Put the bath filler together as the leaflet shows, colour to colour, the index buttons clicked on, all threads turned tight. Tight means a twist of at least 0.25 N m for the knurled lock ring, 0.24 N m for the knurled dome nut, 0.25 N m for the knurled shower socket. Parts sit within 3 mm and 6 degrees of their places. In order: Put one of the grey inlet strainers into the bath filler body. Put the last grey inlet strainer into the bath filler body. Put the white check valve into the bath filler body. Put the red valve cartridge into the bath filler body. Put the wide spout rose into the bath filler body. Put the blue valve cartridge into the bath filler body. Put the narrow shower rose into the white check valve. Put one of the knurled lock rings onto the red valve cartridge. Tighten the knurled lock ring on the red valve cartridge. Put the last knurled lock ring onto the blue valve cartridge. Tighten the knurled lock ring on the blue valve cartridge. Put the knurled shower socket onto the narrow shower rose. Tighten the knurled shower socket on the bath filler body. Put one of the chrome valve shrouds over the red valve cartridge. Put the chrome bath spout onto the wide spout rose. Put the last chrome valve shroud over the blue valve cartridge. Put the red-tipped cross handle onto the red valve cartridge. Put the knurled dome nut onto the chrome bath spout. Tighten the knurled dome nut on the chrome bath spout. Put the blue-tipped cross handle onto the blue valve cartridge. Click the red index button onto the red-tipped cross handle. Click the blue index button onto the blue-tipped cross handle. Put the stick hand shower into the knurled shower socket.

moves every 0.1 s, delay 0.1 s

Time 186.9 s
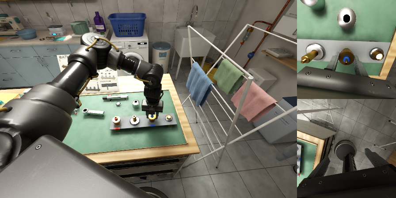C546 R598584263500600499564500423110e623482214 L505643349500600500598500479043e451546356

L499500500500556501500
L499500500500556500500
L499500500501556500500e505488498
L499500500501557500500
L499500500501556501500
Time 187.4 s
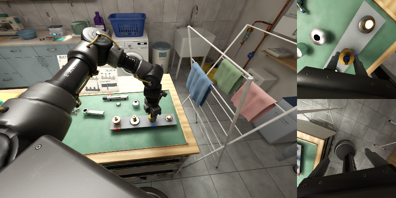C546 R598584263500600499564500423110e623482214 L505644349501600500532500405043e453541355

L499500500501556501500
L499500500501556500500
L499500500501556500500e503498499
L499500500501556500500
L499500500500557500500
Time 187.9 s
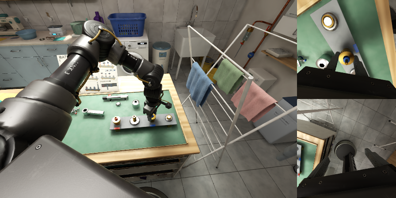C546 R598584263500600499564500423110e623482214 L505643349500600500436500423043e455537354

L499500500500557500500
L499500500500552500500
L499500500500533500500
hold
L499500500500502500500
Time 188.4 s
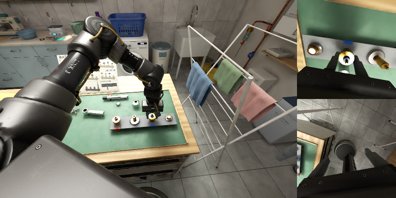C546 R598584263500600499564500423110e623482214 L505644349500600500400500502043e458534353

hold
L499500500500500500510
hold
hold
hold
L500500500500496500500
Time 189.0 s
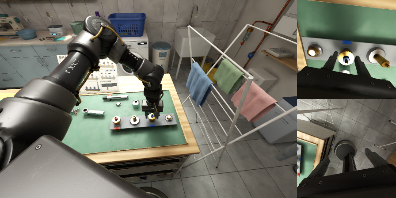C546 R598584263500600499564500423110e623482214 L505644349500600500400500505053e458534353

L501500500500477500500
L501500500500456500500
L500500500500446499500
L499500500500444500500
L500500500500444500500e495507502
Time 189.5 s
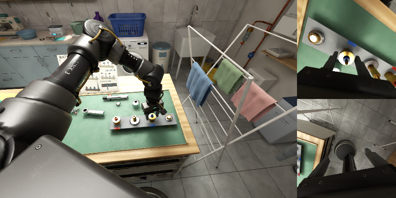C546 R598584263500600499564500423110e623482214 L505644349500600500412500453053e455538354

L501500500500444500500
L500500500500444500500
L500500500500444500500
L500500500500444500500
L499500500500443500500e499507500
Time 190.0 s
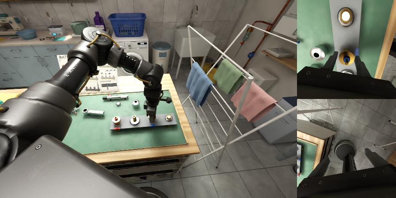C546 R598584263500600499564500423110e623482214 L505644349500600500494500400053e453543355

L500500500500443500500
L500500499500444500500
L500500499500444500500
L500500500500444500500
L500500500500444500500e499507500
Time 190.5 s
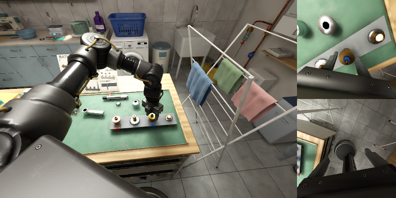C546 R598583263500600500564500423110e623482214 L505643349500600500583500444053e451547356

L500500500500445500500
L500500500500444500500e499504500
L500500500500444500500e501497500
L500500500500444500500
L500500500500444500500
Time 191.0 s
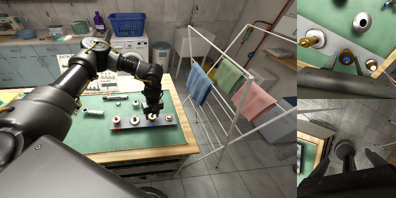C546 R598584263500600499564500423110e623482214 L505644349500600500591500542053e450549356

L500500500500444500500e501498500
L500500500500443500500e502495500
L500499499500444500500
L500500499499444500500e500499500
L499500500500444500500e501496500
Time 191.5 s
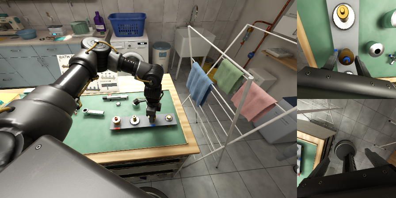C546 R598584263500600499564500423110e623482214 L505644349500600501511499599053e450550356

L499500501500444500500
L500500500500445500500e498505501
L500500500500448500500
L500499500500466500500
L500500500
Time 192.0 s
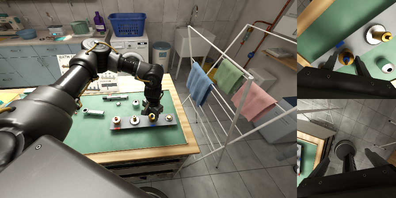C546 R598584263500600499564500423110e623482214 L505644349500600500422500562053e450551356

L500500500500498500500
L500500499500500500460
L500500500500500500460
L500500500500500500460
hold
hold
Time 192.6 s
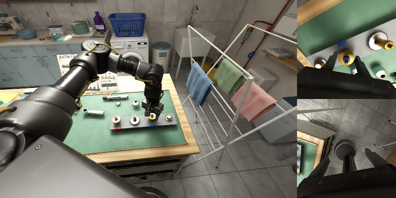C546 R598584263500600499564500423110e623482214 L505644349500600500415500552053e450552356

L500500500500501500460
L499500500500500500490
L499500500500500500490
L499500500500504500490
L499500500500523500500
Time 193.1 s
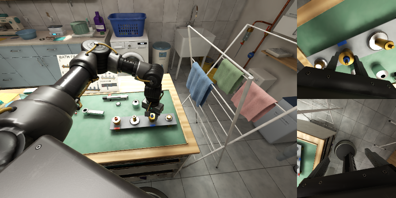C546 R598584263500600499564500423110e623482214 L505644349500600500415500553043e450552356

L499500500500544500500e502491500
L499500500500555500500
L499500500500557500500
L499500500500557500500
L499500500500557500500e503490499
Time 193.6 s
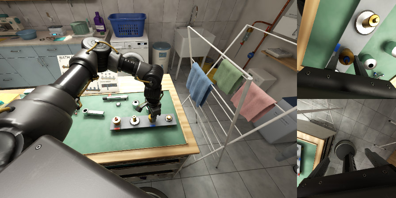C546 R598585263500600499564500423110e623482215 L505644349500600500473500596043e450549356

L499500500500557500500
L499500500500557500500
L499500500500557500500e504489499
L499500500500556500500
L499500500500556500500
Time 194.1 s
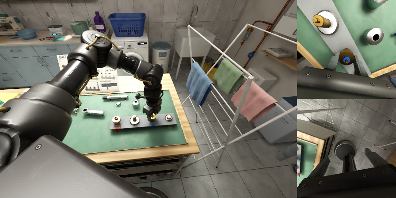C546 R598584263500600500564500423110e623482214 L505644349500600500570500571043e452544355

L499500500500557500500
L499500500500557500500e508489497
L499500500501557500500
L499500500501557500500
L499500500500557500500
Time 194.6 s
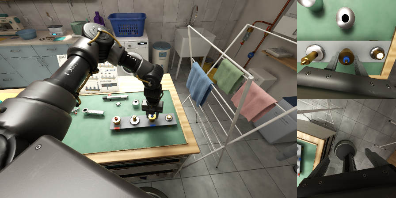C546 R598584263500600499564500423110e623482214 L505644349500600500597500476043e455539354

L499500500500556501500e502499500
L499500500500557501500
L499500500500557500500e500501500
L499500500500557500500e499500500
L499500500501557500500
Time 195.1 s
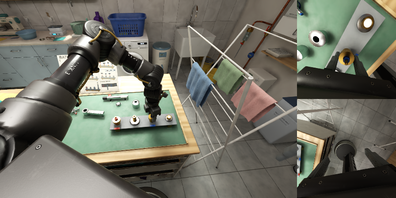C546 R598584263500600499564500423110e623482214 L505644349500600500527500404043e456538354

L499500500501557500500e500501500
L499500500501556500500
L499500500501556500500e501500500
L499500500501557500500e498503501
L499500500501557500500
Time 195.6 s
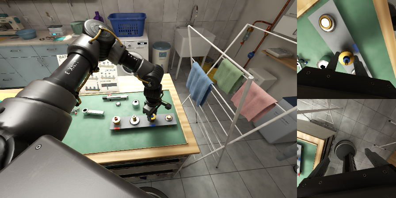C546 R598584263500600499564500423110e623482214 L505644349500600500431500428043e456537354

L499500500500557500500
L499500500500553500500
L499500500500534500500
hold
L499500500500502500500
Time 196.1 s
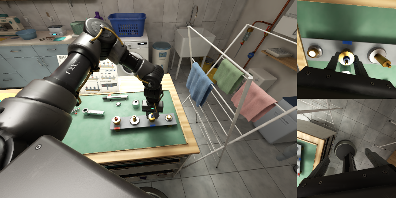C546 R598584263500600499564500423110e623482214 L505644349500600500401500510043e457536354

hold
L499500500500500500510
hold
hold
hold
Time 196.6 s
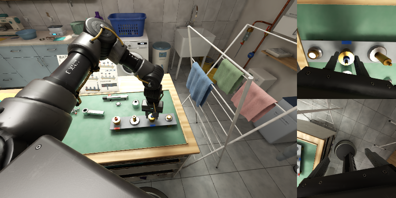C546 R598584263500600499564500423110e623482214 L505644349500600500401500512053e457536353

L500500500500496500500
L501500500500477500500
L501500500500456500500
L500500500500445500500
L500500500501443500500e495508502
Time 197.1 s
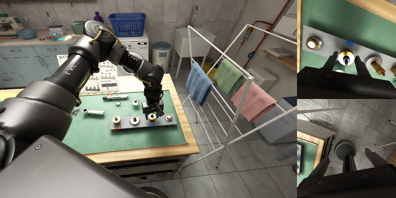C546 R598584263500600499564500423110e623482214 L505644349500600500405500470053e456538354

L500500500501443500500
L500500500500443500500
L500499500500443499500
L500500499500443499500e496507501
L499500500500443500500
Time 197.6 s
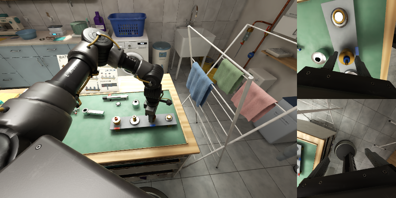C546 R598584263500600499564500423110e623482214 L505644349500600500478500402053e453543355

L500500500500443500500
L500500500500443500500
L500500500500444500500
L500500500500444500500
L500500500500443500500e497507501
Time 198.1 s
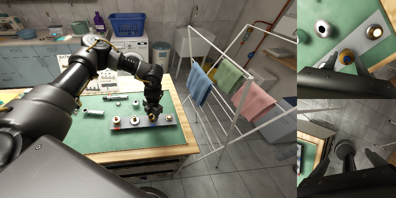C546 R598584263500600499564500423110e623482214 L505644349500600500574500432053e451547356

L500500500500443500500
L500500500500444500500e499504500
Re501500501 L500500500500444500500e502497500
L500500500500443500500
L500500499500443500500e499503500
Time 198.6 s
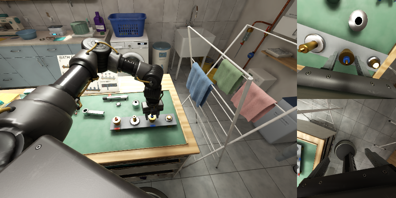C546 R598584263500600499564500423110e624482214 L505645349500600500596500530053e450550356

L500500500500443500500e501497500
L499500500500443500500
L500499500500443500500e499501501
L500500499500444500500e501499500
L500500500500444500500e501497500
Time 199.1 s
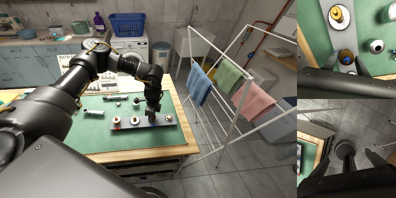C546 R598584263500600499564500423110e624483214 L505644349500600500522500598053e450551356

L500500500500443500500
L500499500500443500500e498506500
L500500500500443500500
Re500500500 L500500500500447499500e500497500
L500500500500466499500
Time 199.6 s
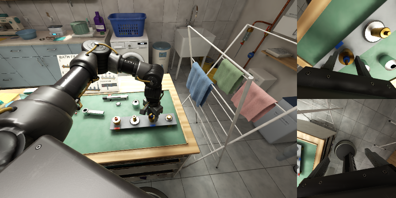C546 R598584263500600500564500423110e624482214 L505644349500600500427500569053e450552356

L500500500500488500500
hold
L500500500500500500460
L500500500500500500460
L499500500500500500460
hold
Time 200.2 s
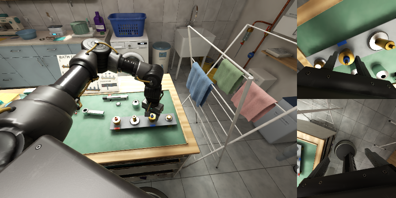C546 R598584263500600499564500423110e624482214 L505644349500600500415500553052e450551356

L499499500500500500490
L499499500500500500490
L499499500500504500490
L499499500500524500500e501493500
L499500500500545500500
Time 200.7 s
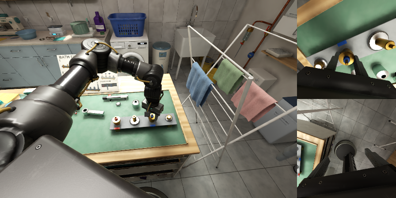C546 R598584263500600499564500423110e623482214 L505644349500600500416500554043e450551356

L499500500500554500500
L499500500500556500500e504489499
L499500500500557500500
L499500500500558500500
L499500500500557500500
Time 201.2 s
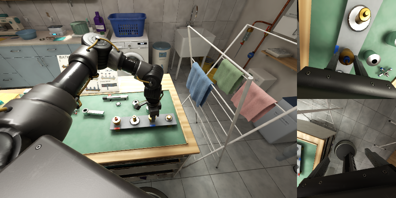C546 R598584263500600499564500423110e623482214 L505644349500600500493500600043e452546356

L499500500500557500500e506489498
L499500500500557500500
L499500500501557500500
L499500500501557500500
L499500500501558500500e506489498
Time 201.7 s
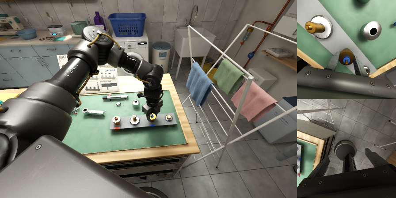C546 R598584263500600499564500423110e623482214 L505644349500600500583500556043e454541355

L499500500501557500500
L499500500501557500500
L499500500500557500500e499498500
L499500500500556500500
L499500500500557500500e498504501
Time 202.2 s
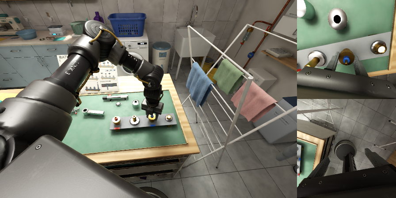C546 R598584263500600499564500423110e623482214 L505644349500600500590500456043e456538354

L499500500500557500500
L500500500500556500500
L500500500500556500500e500501500
L500500500500558500500
L500500500500558500500e500502500
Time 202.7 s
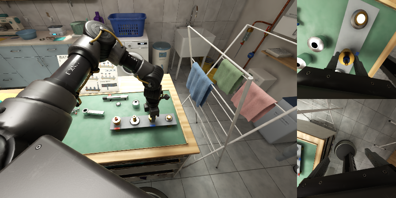C546 R598584263500600499564500423110e623482214 L505645349500600500509500400043e456538354

L499500500500557500500e500501500
L499500500500557500500
L499500500501557500500e500499500
L499500500501556500500e500502500
L499500500500557500500
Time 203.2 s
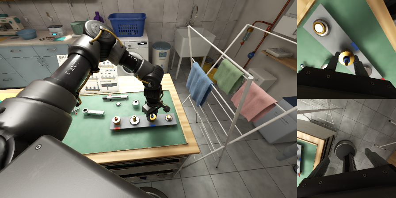C546 R598584263500600500564500423110e623482214 L505644349500600500418500443043e456538354

L499500500500553500500
L499499500500534500500
hold
hold
hold
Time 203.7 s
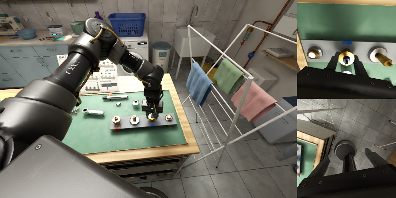C546 R598584263500600499564500423110e623482214 L505644349500600500401500511043e457536353

L499499500500500500510
hold
hold
hold
L501500500500496500500
